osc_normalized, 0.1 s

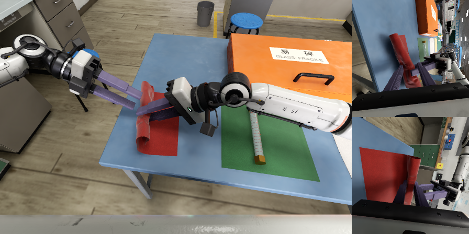R 425 91 68, 12 85 -52, 7 51 86, 24. L 462 124 91, -13 -84 -53, -7 -52 85, 50. Base. Head 0 55. Camera 142 0 459, 57 0 -82, 0 -100 0

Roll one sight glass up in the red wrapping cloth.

[0.000, 0.001, 0.001, 0.084, -0.011, 0.001, 0.73, 0.000, 0.000, 0.000, 0.000, 0.000, 0.000, 0.21, 0.000, 0.000, 0.000, 0.000, 0.000]
